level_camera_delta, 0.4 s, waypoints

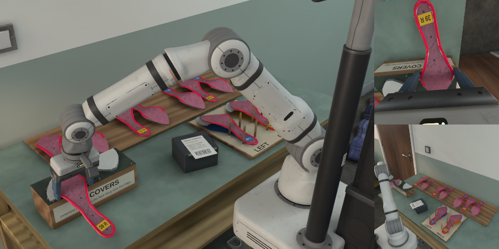R -291 709 859, -20 97 16, -74 -4 -68, 83. Base. Camera 833, 0 51 86, 100 -1 0

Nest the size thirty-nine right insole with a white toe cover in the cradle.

R502524501500500501499 B500500500
